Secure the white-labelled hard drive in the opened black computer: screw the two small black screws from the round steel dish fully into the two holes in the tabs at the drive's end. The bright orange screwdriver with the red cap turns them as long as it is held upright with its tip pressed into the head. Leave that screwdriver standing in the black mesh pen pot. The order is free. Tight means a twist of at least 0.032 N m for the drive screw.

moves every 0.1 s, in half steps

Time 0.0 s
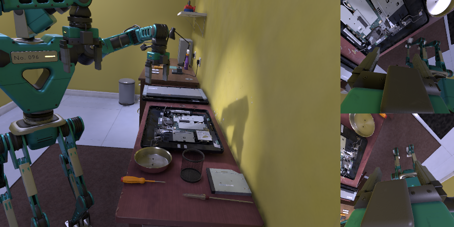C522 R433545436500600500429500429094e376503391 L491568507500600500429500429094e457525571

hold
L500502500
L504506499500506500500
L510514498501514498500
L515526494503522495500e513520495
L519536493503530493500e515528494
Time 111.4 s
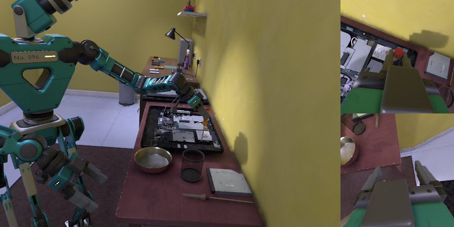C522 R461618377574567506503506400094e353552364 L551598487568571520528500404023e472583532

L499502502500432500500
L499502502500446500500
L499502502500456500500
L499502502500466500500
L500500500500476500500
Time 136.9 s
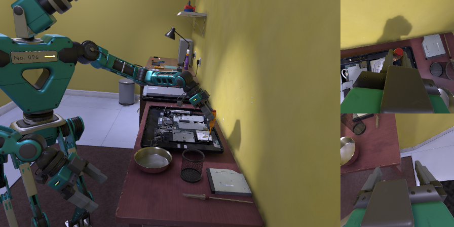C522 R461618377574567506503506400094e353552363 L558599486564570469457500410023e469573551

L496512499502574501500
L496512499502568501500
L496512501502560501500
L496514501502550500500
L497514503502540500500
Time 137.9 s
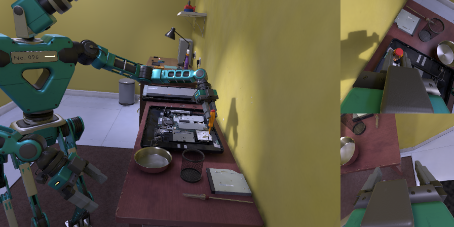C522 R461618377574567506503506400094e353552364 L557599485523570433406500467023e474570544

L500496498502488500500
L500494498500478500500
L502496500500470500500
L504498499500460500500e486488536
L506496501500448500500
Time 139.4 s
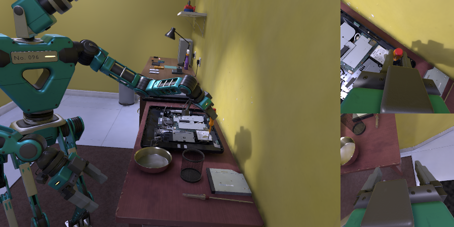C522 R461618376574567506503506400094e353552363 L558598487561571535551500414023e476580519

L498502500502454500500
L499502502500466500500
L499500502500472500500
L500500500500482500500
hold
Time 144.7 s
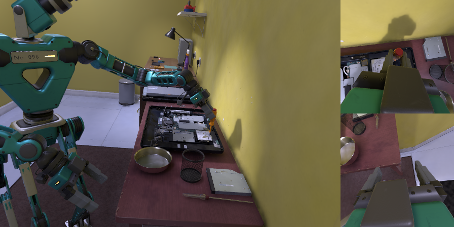C522 R461618377574567506503506400094e353552364 L558598486568571485478500402023e471576545

L497500507500404498500
L497502505500410498500
L499502504500420500500
L499500502502432500500
L499500502502448500500
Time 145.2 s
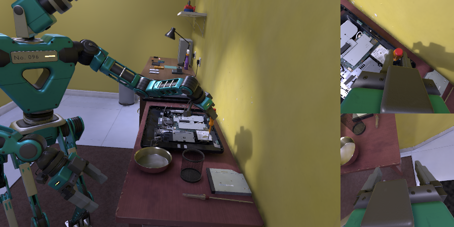C522 R461618376574567506503506400094e353552364 L558598487559571539555500417023e476580516

L498500500500458500500
L498500500500468500500
L500500500500478500500
L500502502500490500500
hold
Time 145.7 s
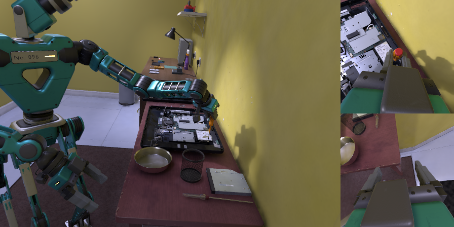C522 R461618376574567506503506400094e353552364 L558598487547571553575500434023e477575505

L500500500500500500500
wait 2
L500502500
L500506500
L502508501
L502506501
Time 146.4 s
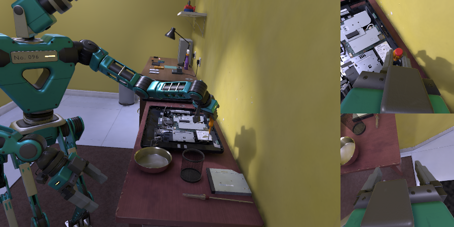C522 R461618377574567506503506400094e353552364 L558599488546571553575500434023e477575505

L500508500500508500500
L500510500500518500500
L500510498500526500500
L500510498499532502500
L500510498499542502500
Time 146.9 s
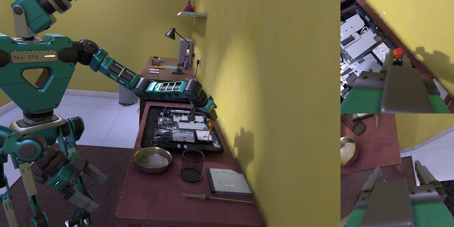C522 R461618377574567506503506400094e353552364 L558600487554570546565500424023e476579513

L499510496499552502500
L499508494500562502500e486508590
L499508494500572502500
L501508496501580504500
L501508496501586504500
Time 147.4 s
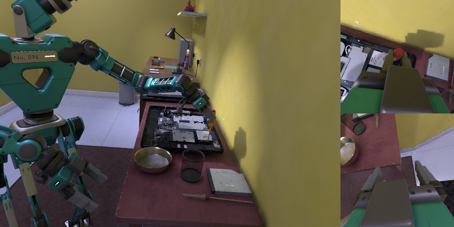C522 R461618377574567506503506400094e353552364 L558600487571570504505500400023e471580538

L501508496500588502500
L499508496502586501500
L499508496502580501500
L497508497502576501500
L496510499502568500500
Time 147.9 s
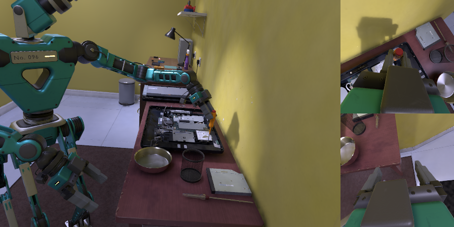C522 R461618376574567506503506400094e353552364 L558600486553571453433500426023e469571553

L496510501500560500500
L496510501502550500500
L498512500502538500500
L499510502502530501500
L498510500502524501500
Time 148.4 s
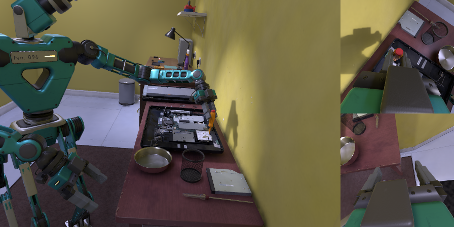C522 R461618376574567506503506400094e353552364 L557600486528570434408500460023e473571546

L498508500502516500500
L500500500502508500500
L501496498502498501500
L501494498502488501500
L500492498502480500500
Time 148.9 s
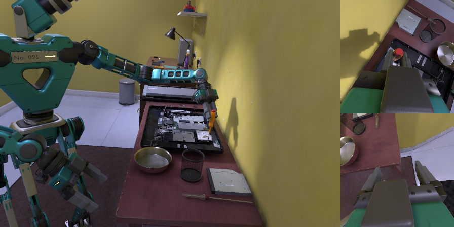C522 R461618377574567506503506400094e353552364 L557599485526571434407500463023e474571544

L502496500500472500500e485494534
L504498499500460500500
L504496499500446500500
L504494499500436500500e487498522
L504496501498430500500e490528494
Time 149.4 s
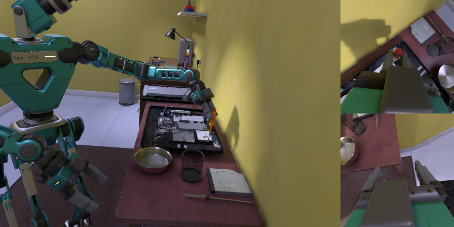C522 R461618377574567506503506400094e353552363 L558598485548571449427501432023e470569553

L505496505498424500500
L502498508500414500500
L499498506500404500500
L497500505500402498500
L497502505500406498500
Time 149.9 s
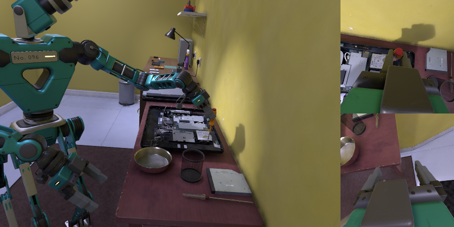C522 R461618377574567506503506400094e353552364 L558598486570571498498500400023e473579537

L497502505500416500500
L499502504500428500500
L499500502500442500500
L498500500502452500500
L498500500502464500500
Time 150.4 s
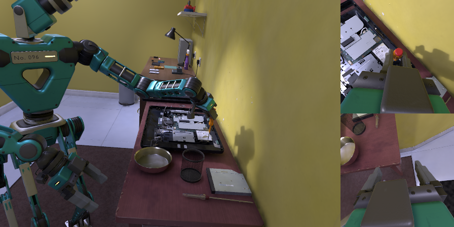C522 R461618376574567506503506400094e353552363 L558598487553571547566500425023e477578511

L500502500500474500500
L500502502500484500500
L500500500500494500500
hold
hold
